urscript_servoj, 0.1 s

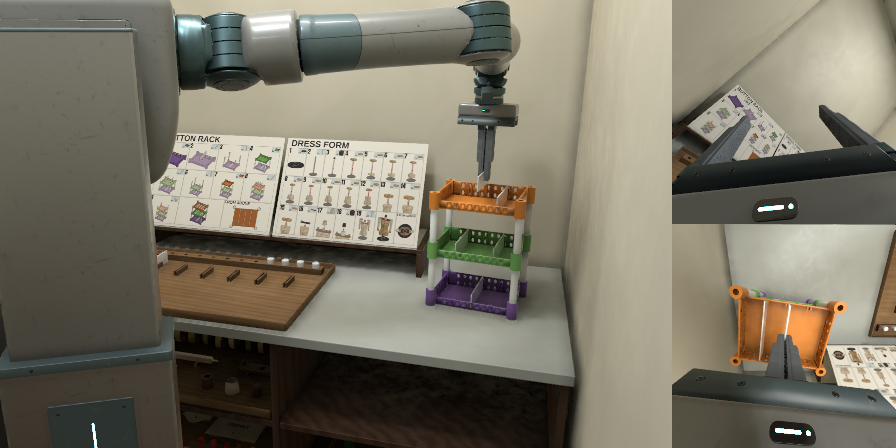R joints 69 104 -81 79 -83 80 13, 289 -836 320, 0 0 -100, 62 78 0, 2. L joints -8 21 -24 121 -17 9 92, 524 67 347, 75 -56 37, -57 -25 78, 128. Torso joints 831. Base. Camera -1023 -166 624, 93 -22 -28, -23 -97 0
servoj([1.2040, 1.8208, -1.4187, 1.3845, -1.4462, 1.3894, 0.2293]) # right
rq_move(251) # right
servoj([-0.1442, 0.3648, -0.4148, 2.1150, -0.2985, 0.1573, 1.5994]) # left
rq_move(0) # left
set_torso([0.831])
set_base([0.000, 0.000, 0.0000])

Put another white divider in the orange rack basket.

servoj([1.1953, 1.8173, -1.4471, 1.3841, -1.4372, 1.3528, 0.2279]) # right
rq_move(255) # right
set_base([0.000, 0.000, -0.0001])
